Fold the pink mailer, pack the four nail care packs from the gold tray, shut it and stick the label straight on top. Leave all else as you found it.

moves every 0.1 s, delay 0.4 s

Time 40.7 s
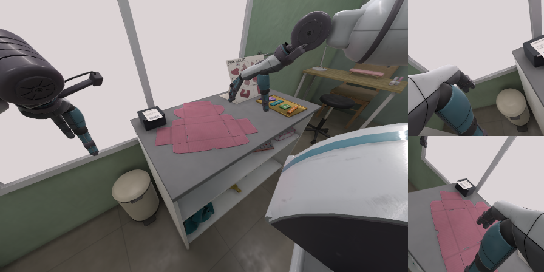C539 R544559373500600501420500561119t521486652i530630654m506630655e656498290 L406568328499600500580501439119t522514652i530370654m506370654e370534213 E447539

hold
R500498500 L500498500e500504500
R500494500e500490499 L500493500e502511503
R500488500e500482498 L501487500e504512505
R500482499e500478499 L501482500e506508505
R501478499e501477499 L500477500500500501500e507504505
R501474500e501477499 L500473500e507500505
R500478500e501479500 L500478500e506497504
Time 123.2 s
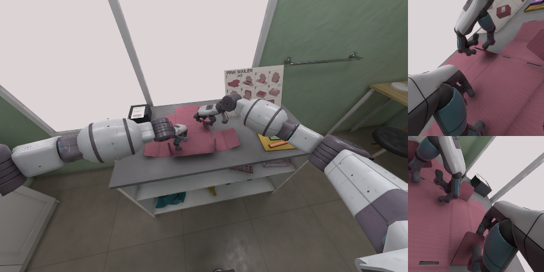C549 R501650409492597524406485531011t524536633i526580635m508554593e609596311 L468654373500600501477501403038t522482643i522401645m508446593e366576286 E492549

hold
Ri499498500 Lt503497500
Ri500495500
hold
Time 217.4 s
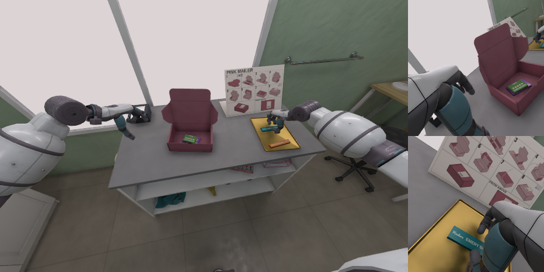C549 R610656401500600500485500599024t524527633i525589635m509554593e653586269 L421614364525596509464518409058t521496654i521388655m509446593e349597236 E492549

hold
hold
Rt500503500i500497501
Rt500507500i501493501
Rt500510500i501490501
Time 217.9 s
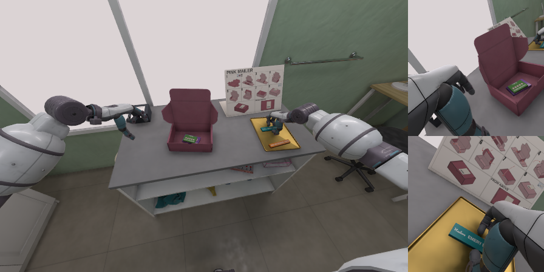C549 R610658402500600501485499599024t524527633i525589635m509554593e652587270 L421614364525596509464518409058t521496654i521388655m509446593e349597237 E492549

R500502499t500510500i501489500
Rt500503500i499500500
Rt500497499i500499499m500500499
Rt501499497i501496497m500499496
Rt501502497i501493497
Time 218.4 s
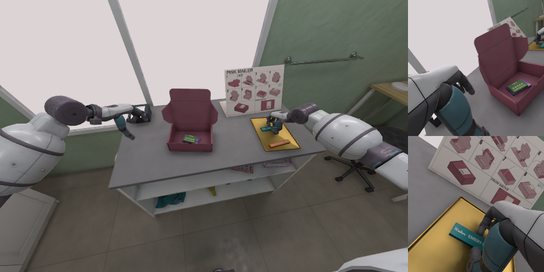C549 R610658402500600501485499599014t524534634i526582635m509554593e652587269 L421614364526596509464518409058t521496654i521388655m509446593e349597237 E492549

Ri501495498m500500496
Rt500506499i501494499m500500496
Rm500500496
Rm500500496
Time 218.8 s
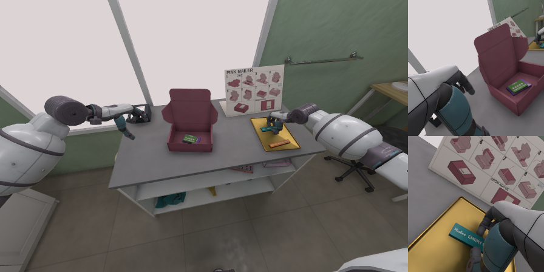C549 R610658402500600501485499599014t524532632i526580634m509554591e652587269 L421614364526596509464518409058t521496654i521388655m509446593e349597237 E492549

Rm500500496
hold
Rm500500496
hold
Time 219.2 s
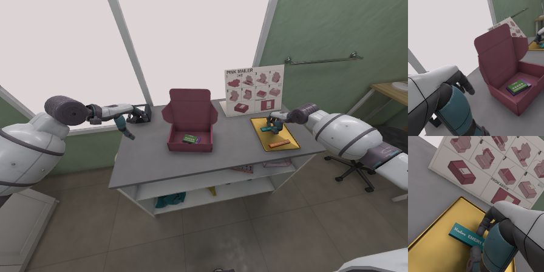C549 R610658402500600501485499599012t525534633i526580635m509554586e652587269 L421614364526596509464518409058t521496654i521388655m509446593e349597237 E492549

hold
R500497500m500501498
R499492500
R494485498500499500500
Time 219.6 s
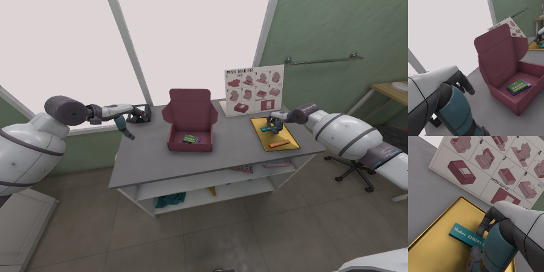C549 R610658402500600501485499599012t525534633i526580635m509554582e652587269 L421614364526596509464518409058t521496654i521388655m509446593e349597237 E492549

R487482493500498500500
R476483487500497500500e505491498
R465487481500495500500
R459489478500494500500
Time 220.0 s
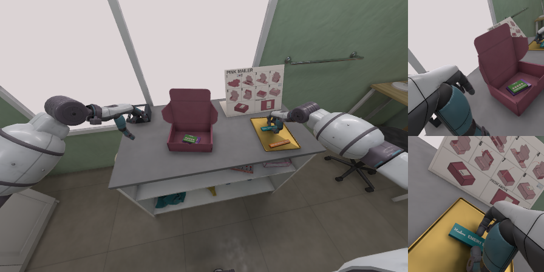C549 R609656401500600501485499599012t525534633i526580635m509555579e653587269 L421614364525596509464518409058t521496654i521388655m509446593e349597236 E492549

R456491477499494500500
R455490477499494500500
R455491476500494500500
R456491476500493500500
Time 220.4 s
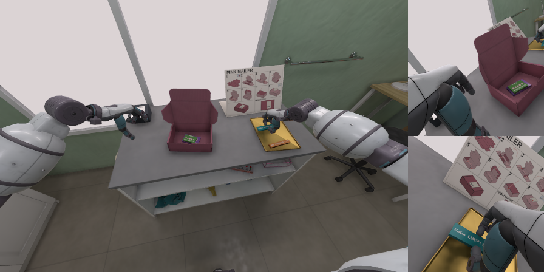C549 R595649394500600501478499598013t525534633i526580635m509555579e655584268 L421614364525596509464518409058t521496654i521388655m509446593e349597237 E492549

R456491476499493501500
R456490477499494501500e494506507
R455491477499494500500e493507508
R455491477500493500500
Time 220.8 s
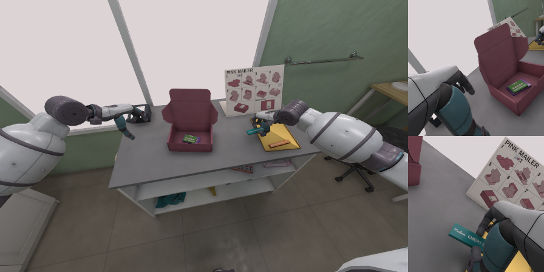C549 R578645385500600501470499595013t525534633i526580635m509555579e654585268 L421614364526596509464518409058t521496654i521388655m509446593e349597236 E492549

R455490477500493501500
R455491476499494501500
R455491478499493500500
R453492484500491500500
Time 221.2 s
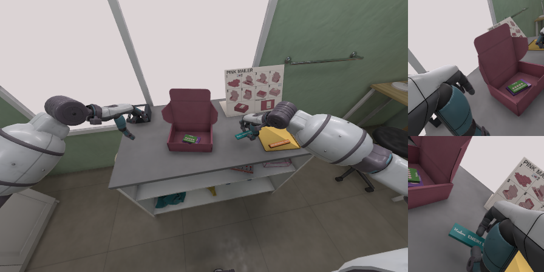C549 R558641374500600501461499592013t525534633i526580635m509555579e651588270 L421614364525596509464518409058t521496654i521388655m509446593e349597237 E492549

R452494492500488500500
R451497499499486500500
R450497504499484500500e468511531
R449498506500484501500e466509532
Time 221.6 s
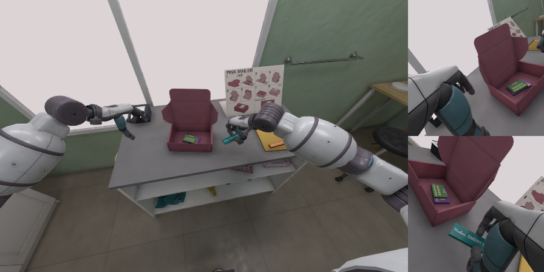C549 R538637365500600500452499587013t525534633i526580635m509555579e645595275 L421614364525596509464518409058t521496654i521388655m509446593e349597237 E492549

R449498508500485501500
R451499512500489500500
R453498519501493500500
R455500523
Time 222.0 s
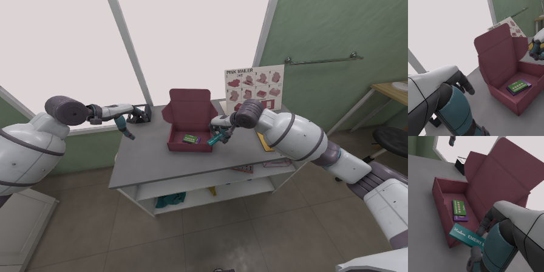C549 R517636365500600500434500575013t525534633i526580635m509555579e632601287 L421614364525596509464518409058t521496654i521388655m509446593e349597237 E492549

R458502524500499501500
R466509520
R475517515
R487528508
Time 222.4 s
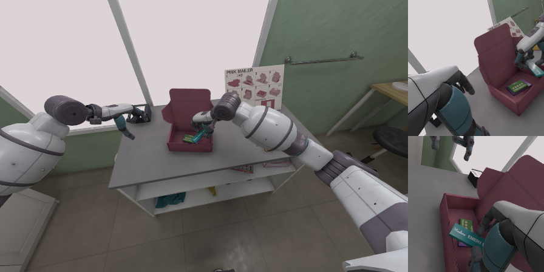C549 R495635371500600500424500564013t525534633i526580635m509555579e615605300 L421613364525596509464518409058t521496654i521388655m509446593e349597237 E492549

R496535503
R501532501
R501523500
R501514500
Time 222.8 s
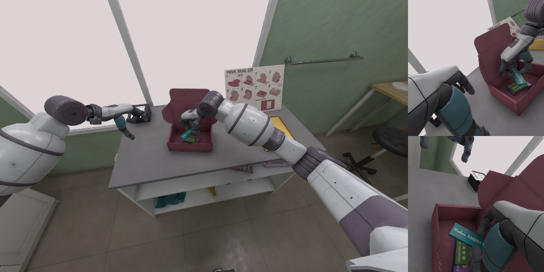C549 R481643379500600499423500564013t525534633i526580635m509555579e598609307 L421614364525596509464518409058t521496654i521388655m509446593e349597236 E492549

R500509499
hold
hold
hold
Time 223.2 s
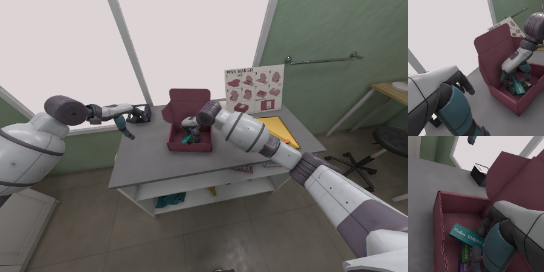C549 R481653380500600500423500564013t525534633i526580635m509555579e597613304 L421613364525596509464518409058t521496654i521388655m509446593e349597236 E492549

R500500500
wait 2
R500501500
Rt501503499m500501500
Rt500501499i500497499
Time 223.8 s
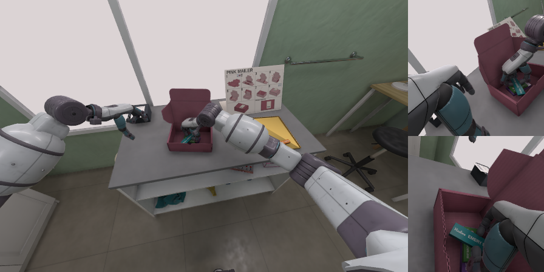C549 R481653380499600500423499564012t525534633i526580635m509555579e597613304 L421614364525596509464518409058t521496654i521388655m509446593e349597237 E492549

Rt500499500i500501500m500499500
Rm500499500
Rt500499500i500501500
Rt500499500i500501500
Rt500497500i500503500
Rt500494501i499506500m500500503
Rt500494501i499507500m500500507
Rt500497500i499507501m500501509
Rm500500508
Rm500500508
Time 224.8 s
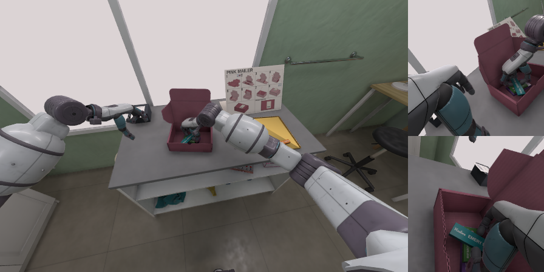C549 R481654380499600500423499564017t525531633i526583634m509554579e597613304 L421613364525596509464518409058t521496654i521388655m509446593e349597237 E492549

R500502500t500502499i500499500m500500505
Rt500505499i500496499m500500499
R500501500t500507499i501493499m500500496
R500500500t500506499
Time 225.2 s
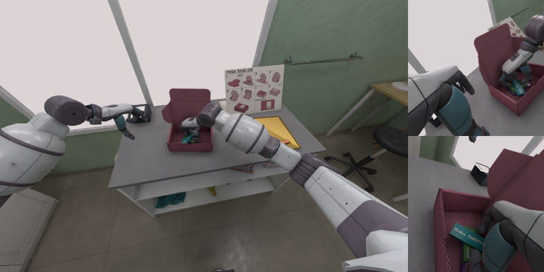C549 R481653380499600500423499564024t525527633i525589635m509555589e597613304 L421613364525596509464518409058t521496654i521388655m509446593e349597237 E492549

R500499500t500498501i500502502m500500503
Rt500495501i499505502
Ri499505502
Ri499504501
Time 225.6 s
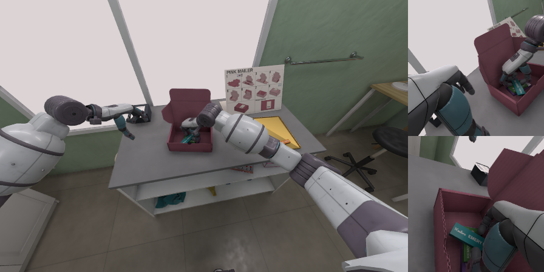C549 R481654379499600500423499564015t525533632i526583634m509554589e597613304 L421614364526596509464518409058t521496654i521388655m509446593e349597236 E492549

hold
hold
hold
R500492500
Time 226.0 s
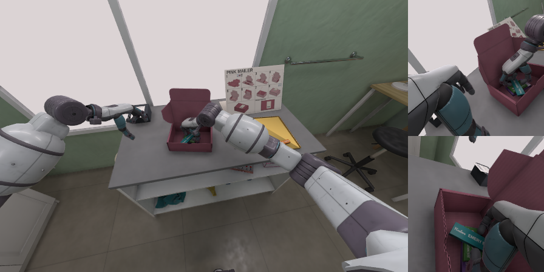C549 R481653380499600500423499564021t525529633i525587635m509554593e597613304 L421613364525596509464518409058t521496654i521388655m509446593e349597237 E492549

R500481500
R500467501i500499500
R501460500
R500464500i500498499
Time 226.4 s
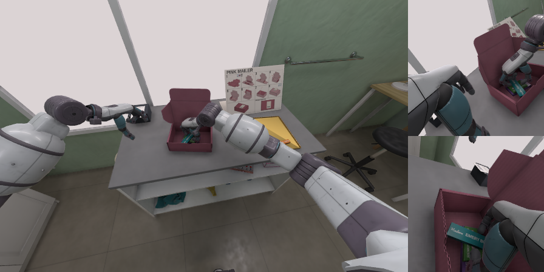C549 R481652379499600500423500564023t525529633i525589636m509554593e597613304 L421613364525596509464518409058t521496654i521388655m509446593e349597236 E492549

R500475500
R500488500
Rt500501500
R500500500
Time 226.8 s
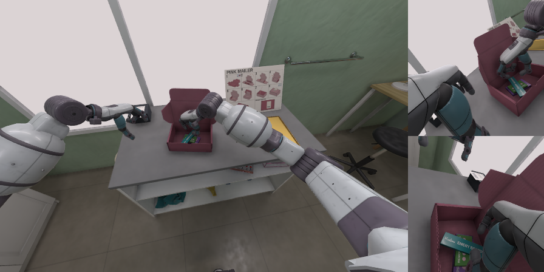C549 R482639380499600501423499564022t525528633i525588636m509554593e598609307 L421613364526596509464518409058t521496654i521388655m509446593e349597237 E492549

hold
hold
hold
R508500495500501500500
R518499490500503500500t500502500i500498500m500500499
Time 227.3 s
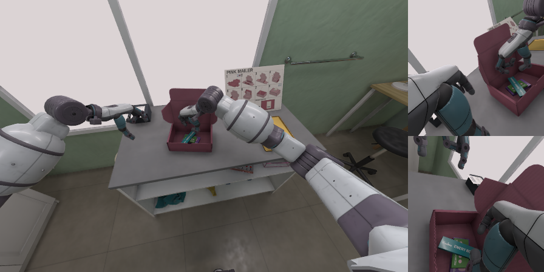C549 R482634380499600500423499564022t525529633i525587635m509554593e598607309 L421614364526596509464518409058t521496654i521388655m509446593e349597236 E492549

R530498483500505500500t499501500i500499500m500500501
R539497477500507500500t500501500i500499500m500499500e539496479
R545497475500508500500t500504499i501497499m500500498
R547497477500508500500t500499500i500500501m499500500
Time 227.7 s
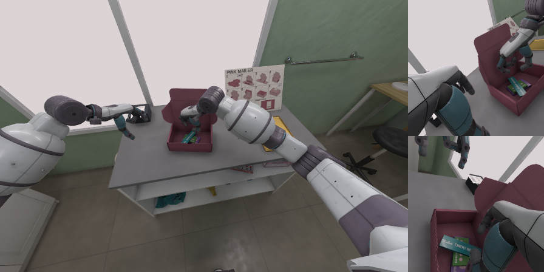C549 R484634378500600500424500565021t525529633i525587635m509554593e599607308 L421614363526596509464518409058t521496654i521388655m509446593e350597236 E492549

R549499481499508500500t500502500i500497500m500500499
R550501486499507500500t500499501i500501501m500500501
R552502491499507499500
R552504494499507499500i500501500m500500501
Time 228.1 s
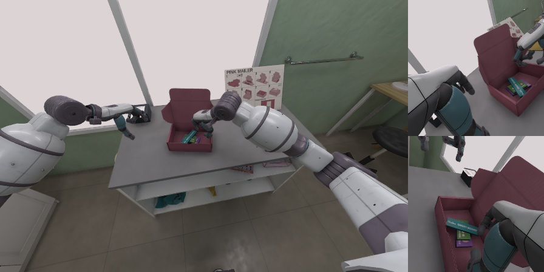C549 R501632369499600501431499573017t524532633i526585634m509554592e614606299 L421613364526596509464518409058t521496654i521388655m509446593e349597236 E492549

R552506498499506500500
R552508502499506500500e535475472
R552509505500506500500e532473474
R552509506500506500500e529474474
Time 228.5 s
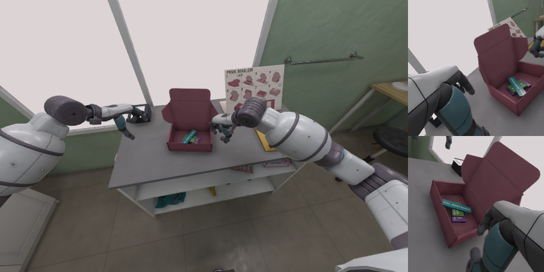C549 R523632363500600501440499580018t524531634i526585635m508554592e633601286 L421613364526596509464518409058t521496654i521388655m509446593e349597236 E492549

R552510506500506500500e525474475
R551509506500506499500e523473476
R551510506500506499500e521472478
R552510506500506500500
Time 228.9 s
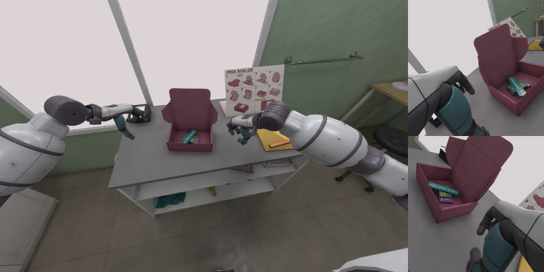C549 R548636364499600500448499586018t524531634i525585635m508554593e652588270 L421613363526596509464518409058t521496654i521388655m509446593e349597236 E492549

R552509506500506500500
R552509506500506500500
R551510506500506500500
R551510506500506500500
